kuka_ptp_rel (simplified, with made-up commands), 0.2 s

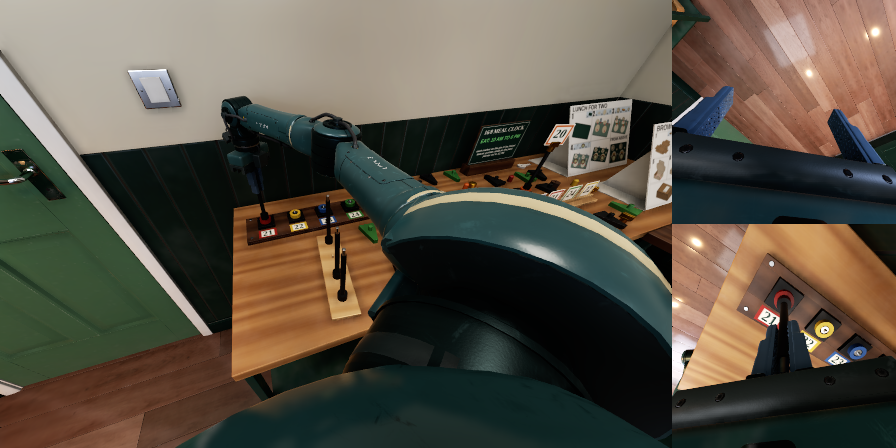R joints 90 33 -86 35 -93 93 -13, 620 -396 152, 0 1 -100, 24 -97 -1, 11. L joints -30 79 55 122 94 -115 32, 291 438 221, 0 0 -100, -12 99 0, 110. Torso joints 367. Base. Head -53 40. Camera 80 -68 505, 46 -61 -64, -80 -60 0

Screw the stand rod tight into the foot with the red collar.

R: PTP_REL {A1 1.26, A2 0.23, A3 -3.35, A4 0.34, A5 2.63, A6 -0.75, A7 25.55}
R: GRIP(0.3)
L: PTP_REL {A1 0.13, A2 0.13, A3 0.16, A4 -0.05, A5 0.23, A6 -0.20, A7 0.09}
SET_torso({t1 -1.6})
